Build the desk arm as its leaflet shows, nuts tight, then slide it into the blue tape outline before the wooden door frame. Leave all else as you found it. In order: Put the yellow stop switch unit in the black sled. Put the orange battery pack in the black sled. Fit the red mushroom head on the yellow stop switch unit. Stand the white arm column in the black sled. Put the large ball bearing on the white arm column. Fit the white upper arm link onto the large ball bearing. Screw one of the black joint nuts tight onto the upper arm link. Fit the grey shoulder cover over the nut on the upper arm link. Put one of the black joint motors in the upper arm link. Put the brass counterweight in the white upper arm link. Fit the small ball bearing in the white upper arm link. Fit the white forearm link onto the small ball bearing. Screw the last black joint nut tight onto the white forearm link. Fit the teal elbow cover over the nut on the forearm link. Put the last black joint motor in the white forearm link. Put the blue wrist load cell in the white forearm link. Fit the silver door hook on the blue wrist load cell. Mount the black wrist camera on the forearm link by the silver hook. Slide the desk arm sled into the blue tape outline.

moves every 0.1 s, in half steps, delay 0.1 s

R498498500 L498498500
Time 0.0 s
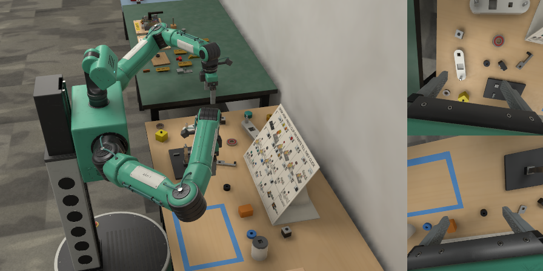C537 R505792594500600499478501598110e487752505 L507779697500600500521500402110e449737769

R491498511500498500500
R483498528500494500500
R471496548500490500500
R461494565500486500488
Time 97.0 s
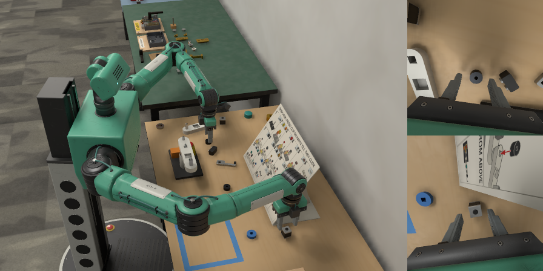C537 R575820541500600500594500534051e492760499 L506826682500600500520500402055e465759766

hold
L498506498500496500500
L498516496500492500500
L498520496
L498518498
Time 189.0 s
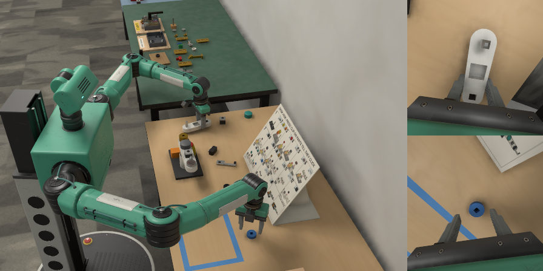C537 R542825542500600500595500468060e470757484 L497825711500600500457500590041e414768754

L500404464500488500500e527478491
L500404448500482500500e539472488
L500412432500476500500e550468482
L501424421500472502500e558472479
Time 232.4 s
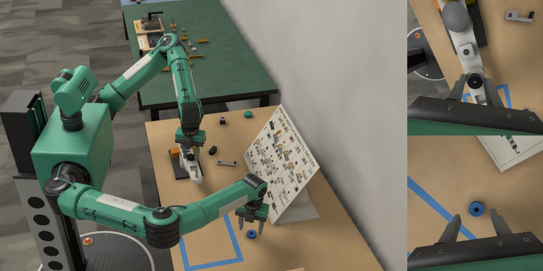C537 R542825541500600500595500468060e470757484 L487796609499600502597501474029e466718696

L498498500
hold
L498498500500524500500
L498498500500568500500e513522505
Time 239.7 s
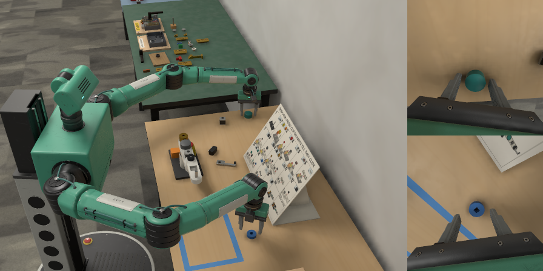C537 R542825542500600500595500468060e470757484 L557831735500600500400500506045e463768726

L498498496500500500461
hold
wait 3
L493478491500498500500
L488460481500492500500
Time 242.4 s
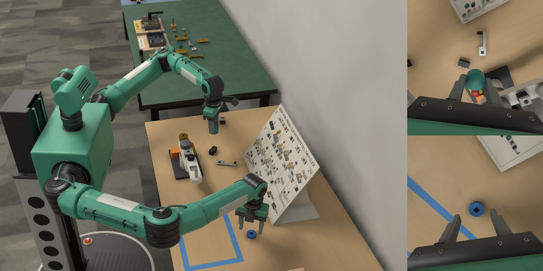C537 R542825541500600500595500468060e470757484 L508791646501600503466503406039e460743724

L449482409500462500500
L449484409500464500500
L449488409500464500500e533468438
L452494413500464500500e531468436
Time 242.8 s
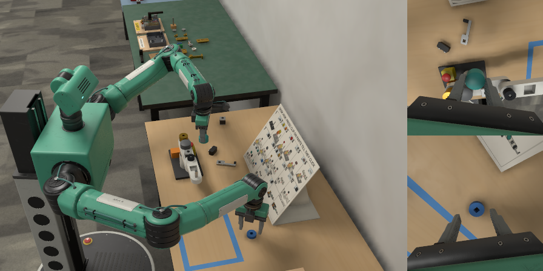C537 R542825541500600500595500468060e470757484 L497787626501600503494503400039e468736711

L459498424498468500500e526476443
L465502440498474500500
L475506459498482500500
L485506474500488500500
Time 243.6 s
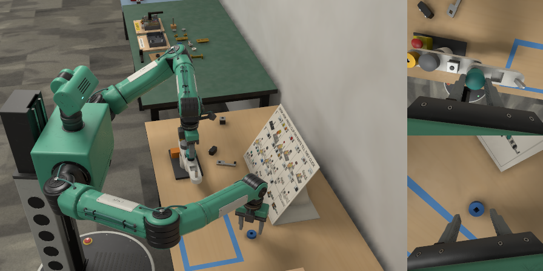C537 R542825541500600500595500468060e470757484 L487789608499600504521504402039e473731699

L500502504498500500500
L500504504496500498500
L500508504
L498510502
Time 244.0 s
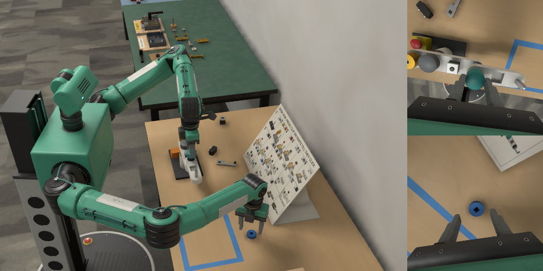C537 R542825541500600500595500468060e470757484 L488789609500600502521502402039e472732700

L498516500
L496520500
L496518500
L494516501
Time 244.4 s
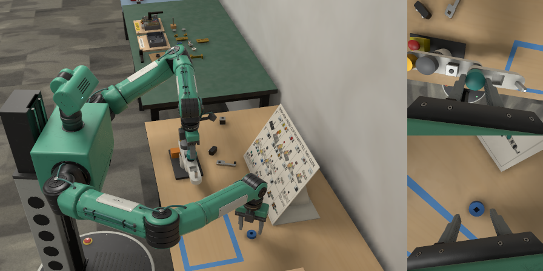C537 R542825541500600500595500468060e470757484 L488791609501600501521501402039e473733701

hold
hold
L494498499
L494486499
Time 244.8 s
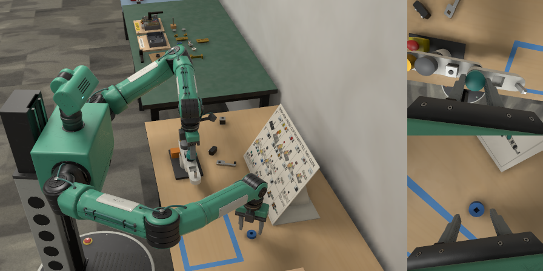C537 R542825541500600500595500468060e470757484 L488791609501600501521501402039e473734701

L496486498
L496490500
hold
hold
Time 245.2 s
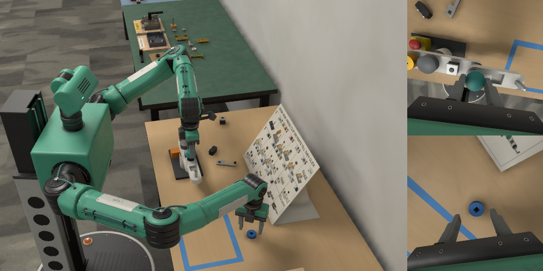C537 R542825541500600500595500468060e470757484 L488790609500600502521502402039e473733700

L498498500504500485500
L498498498509500471500e494470485
L496496498510502467500
L496498498511502469500
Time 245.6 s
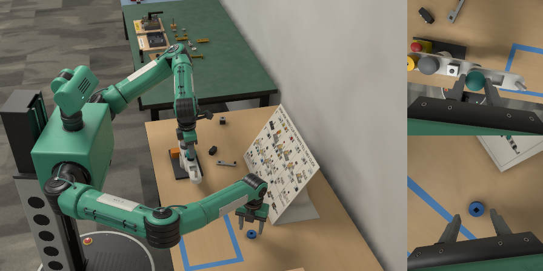C537 R542825541500600500595500468060e470757484 L488790609511599505521502402039e472729699

L498502500506500481500
L498508500
L498512502
L498514502
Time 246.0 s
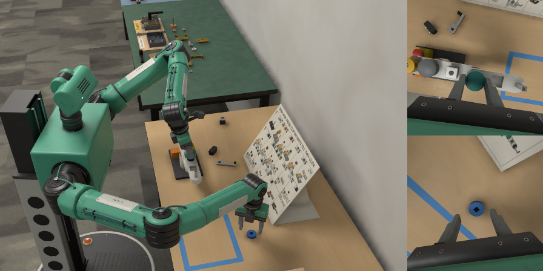C537 R542825541500600500595500468060e470757484 L487791608525596509521504402039e471726696

hold
hold
hold
L498504500
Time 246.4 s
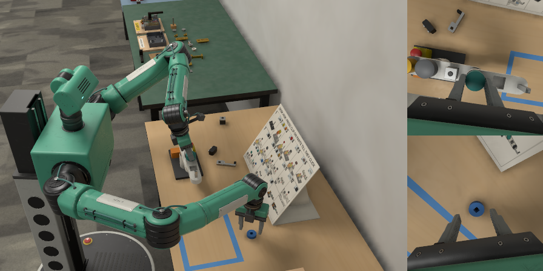C537 R542825541500600500595500468060e470757484 L487792608525596509521504402039e472726696

L498510500
L498514500
L498516500500500498500
L496520500
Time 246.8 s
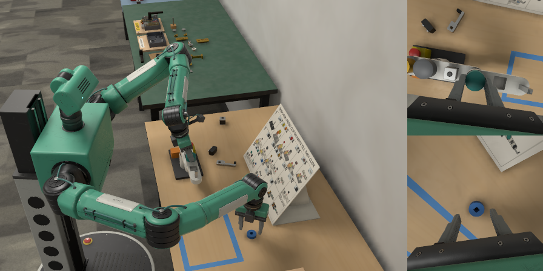C537 R542825541500600500595500468060e470757484 L487794608526596509521504402039e472727696

L498522500
hold
hold
L498512502
L498504502e498498502
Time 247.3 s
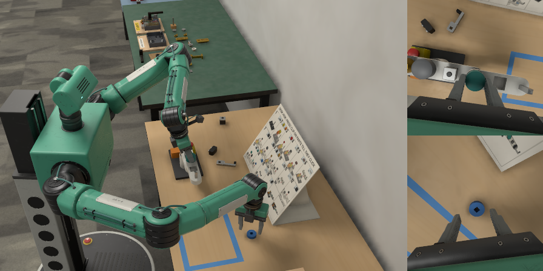C537 R542825541500600500595500468060e470757484 L487795608527596509521504402039e473728695

L498496502
L498492500
L498492500
hold
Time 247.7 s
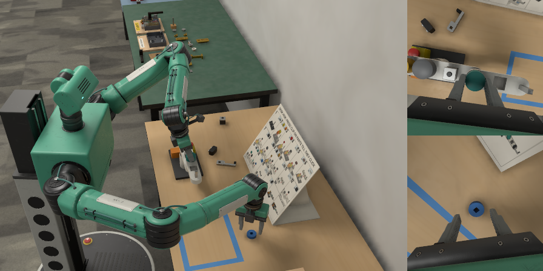C537 R542825541500600500595500468060e470757484 L487794609526596509521503402039e472727696

hold
hold
L496498500
L496504500502500500511
hold
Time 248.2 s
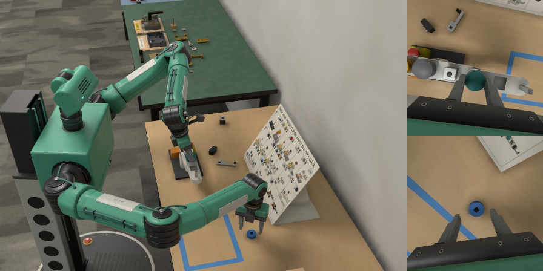C537 R542825541500600500595500468060e470757484 L487794608526596509521503402050e472727696

L498500500
hold
hold
L498478502
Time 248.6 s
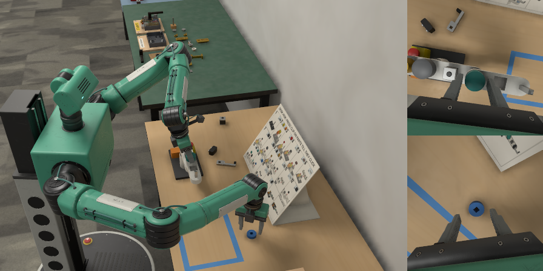C537 R542825541500600500595500468060e470757484 L487794608526596509521504402050e472727696

L501456506
L505446526500502502500
L514446551500502504500
L523468578499504506500
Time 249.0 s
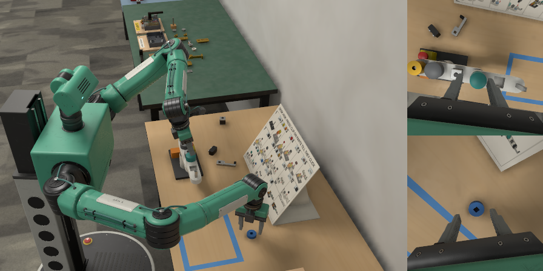C537 R542825541500600501595500468060e470757484 L488785612525596509520504402050e469724699

L529490595497504506500e458532589
L530510601497504506500e456540588
L529518599499506506500e457546579
L529526597499506506500e458550571
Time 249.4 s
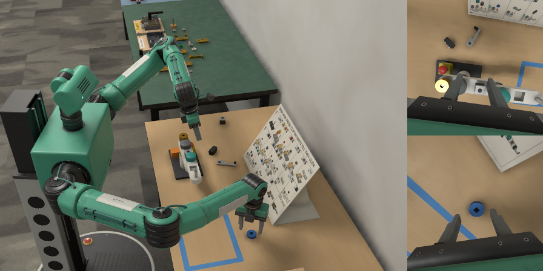C537 R542825541500600500595500468060e470757484 L495784633520598506516503401050e460730717

L529530597499504506503e457550563
L529530597501504506500e458546555
L529534597501504506500e459546549
L529536595499504506500e459540543
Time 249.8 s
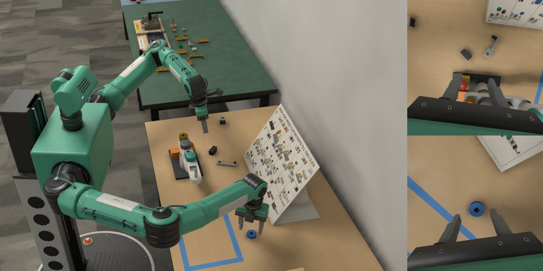C537 R542825541500600500595500468060e470757484 L504792658515599504512502401053e447744735

L527538594499504506500
L529538595499504506500
L528538591501504506500
L527540594501504506500
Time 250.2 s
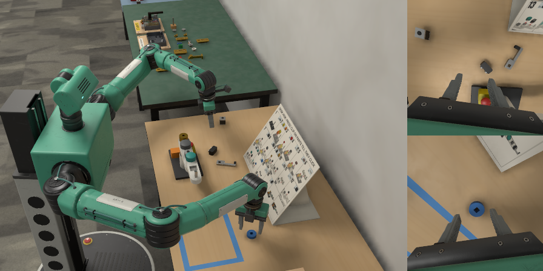C537 R542825542500600500595500468060e470757484 L510800676510599502509501400053e440750742

L527540594499504506500e479520514
L528540591499504506500e481512512
L528540591500504504500
L526540592500504504500
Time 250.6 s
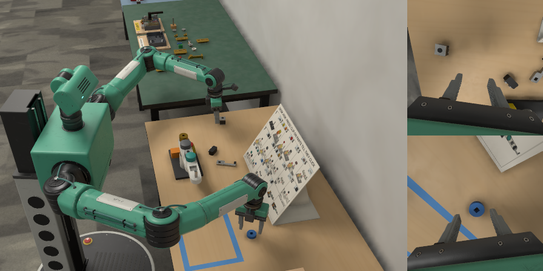C537 R542825542500600500595500468060e470757484 L517811700504600501505501400053e433757747

L526538588501504506500
L522532574501504506500
L518524556
L512514539500502500500
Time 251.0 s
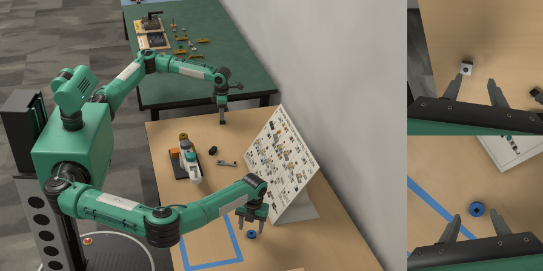C537 R542825542500600500595500468060e470757484 L523819717500600500502500400053e433760747

L505506526500502502500
L501500512
hold
hold
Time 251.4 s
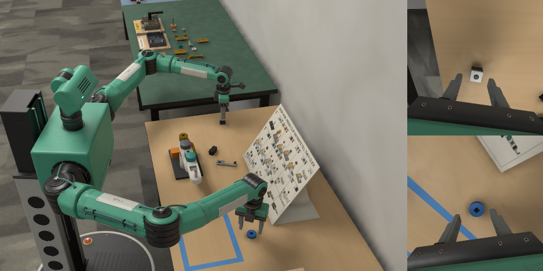C537 R542825542500600500595500468060e470757484 L524820721499600500501500400053e434760747

hold
L498498498
L500498496
hold
L498496496
hold
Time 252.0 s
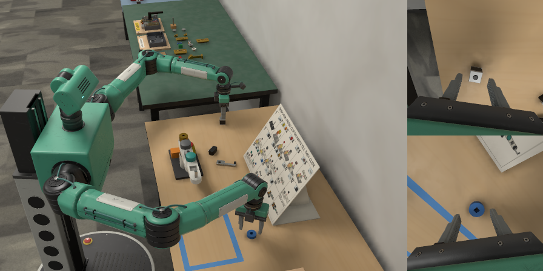C537 R542825542500600500595500468060e470757484 L524820720499600500501500400053e434760747

hold
hold
L498508496
L498518496500500498500
L496522498
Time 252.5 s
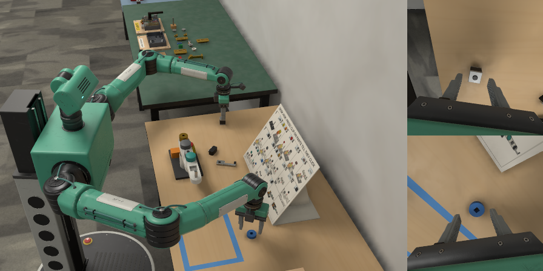C537 R542825542500600500595500468060e470757484 L524822720499600500501500400053e434761747

L496520498e506500497
L498518498
L500516498
L498514498
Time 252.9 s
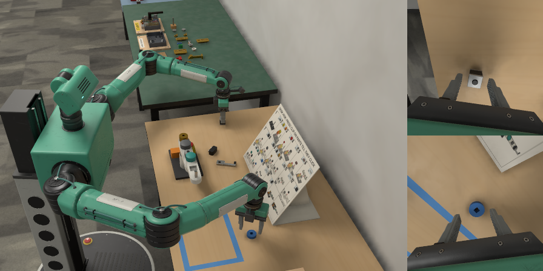C537 R542825542500600500595500468060e470757484 L524827720500600500501500400053e434762747

L498508498
hold
hold
L498498498500500500460
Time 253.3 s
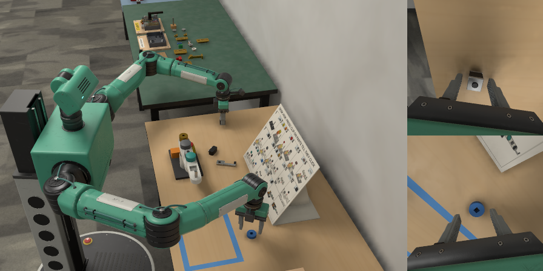C537 R542825542500600500595500468060e470757484 L524828720500600500501500400053e434762747

L498498498500500500460
L498496498500500500460
L498496498500500500472
hold
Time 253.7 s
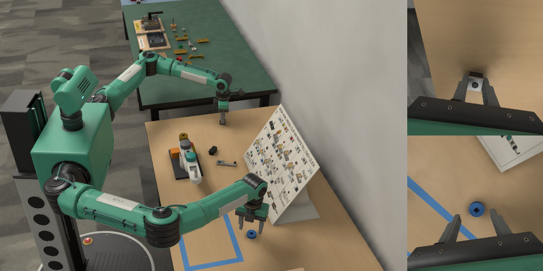C537 R542825542500600500595500468060e470757484 L524829720500600500501500400027e434762747

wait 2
L498478496
L497458490
L491440473
L487430455502498500500
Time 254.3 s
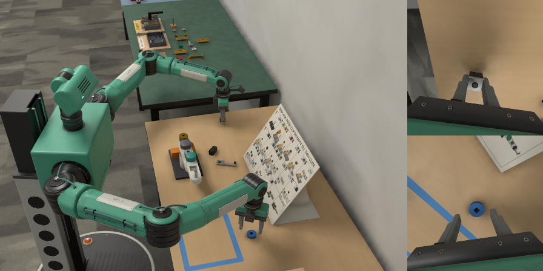C537 R542825542500600500595500468060e470757484 L523823719500600500501500400027e434761747

L483430438e507474493
L480434426500498500500
L476438416500496500500
L476442412500496500500
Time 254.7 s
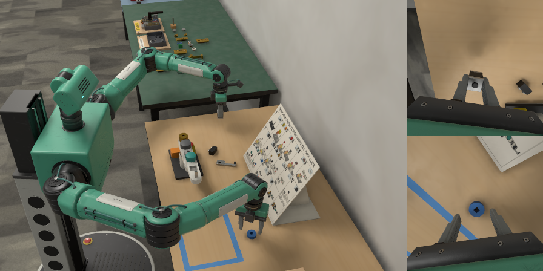C537 R542825541500600500595500468060e470757484 L519808704501600501503501400027e434757746

L476448410500496500500
L476452408500496502500e532470476
L473456406498496502500e535466472
L473456404500496500500e535470472
